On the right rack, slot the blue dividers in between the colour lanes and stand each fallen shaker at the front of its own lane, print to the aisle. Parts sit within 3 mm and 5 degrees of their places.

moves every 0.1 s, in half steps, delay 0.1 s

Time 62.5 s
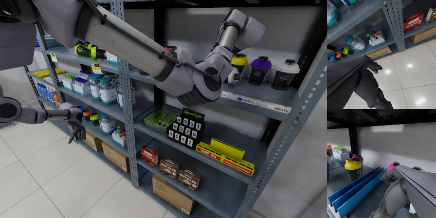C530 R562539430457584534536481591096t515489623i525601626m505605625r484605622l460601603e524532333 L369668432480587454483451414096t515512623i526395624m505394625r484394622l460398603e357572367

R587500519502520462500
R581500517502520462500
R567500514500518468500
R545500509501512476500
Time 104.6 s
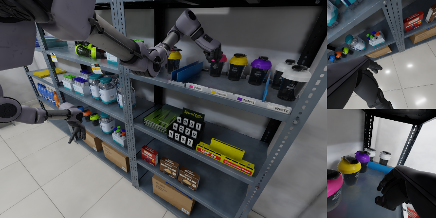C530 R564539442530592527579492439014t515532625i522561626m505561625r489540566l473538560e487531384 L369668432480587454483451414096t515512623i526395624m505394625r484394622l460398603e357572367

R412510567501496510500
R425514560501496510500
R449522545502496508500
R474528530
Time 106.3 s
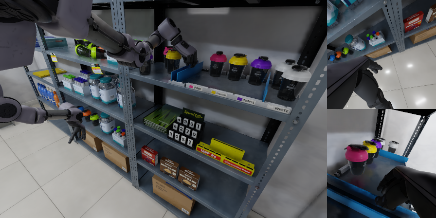C530 R543550462521593530582500443014t515532625i522561626m505561625r489540566l473538560e474525392 L369668432480587454483451414096t515512623i526395624m505394625r484394622l460398603e357572367

R506534508
R504522506
R502510502
R500502500
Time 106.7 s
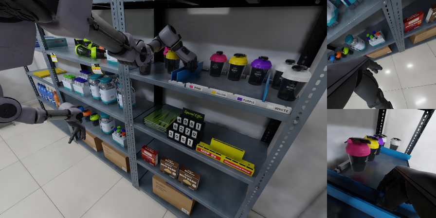C530 R544557464521593530582500443014t515532625i522561626m505561625r489540566l473538560e475525392 L369668432480587454483451414096t515512623i526395624m505394625r484394622l460398603e357572367

hold
hold
Rt500505500i500496500m500496500
Rt500506500i499494500m500495500
Rt500506500m500495500
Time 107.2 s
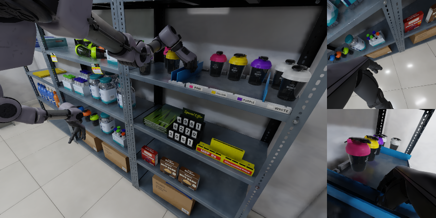C530 R544557464521593530582500443010t515534625i522559626m505559626r489540566l473538560e475525392 L369668432480587454483451414096t515512623i526395624m505394625r484394622l460398603e357572367

Rt500506500i499494500m500494500
Rt500506500i499494500m500495500
Rt501507498i500496499m500497499
Rt503521491i499490495m500492495r500500498l500500498
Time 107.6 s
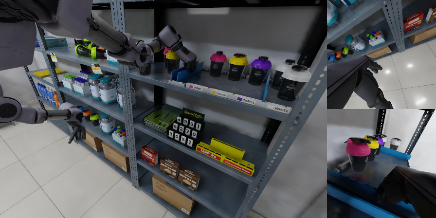C530 R544557464521593530582500443001t514538626i521554627m505554626r489540566l473538560e475525392 L369668432480587454483451414096t515512623i526395624m505394625r484394622l460398603e357572367

Rt505532483i499484491m500487491r500500497
R500498500t505536480i499483490m500485490l500500497
R500494502502500498500t505535482i498481491m500484491r500500497
R500486502504500496500t505533483i498480491r500500497l500500498
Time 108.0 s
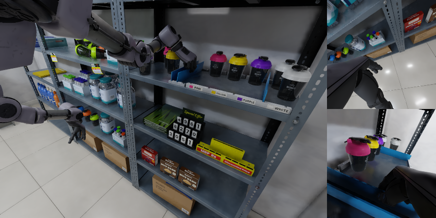C530 R544557464521593530582500443000t514542624i521555625m505554625r489540563l473538557e475525392 L369668432480587454483451414096t515512623i526395624m505394625r484394622l460398603e357572367

R500480500506500496500l500500498
R500472498508500496500r500500497l500500498
R500464498
R504464492500496502500r500501497l500501498
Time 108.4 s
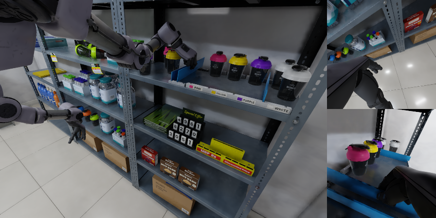C530 R544552464524591535582500443000t514542624i521555626m505554625r489540560l473538555e474527391 L369668432480587454483451414096t515512623i526395624m505394625r484394622l460398603e357572367

R509468479496492506500
R517478457494486508500
R524480432493480512500t506533483r500501498l500501498
R531484410491474513500
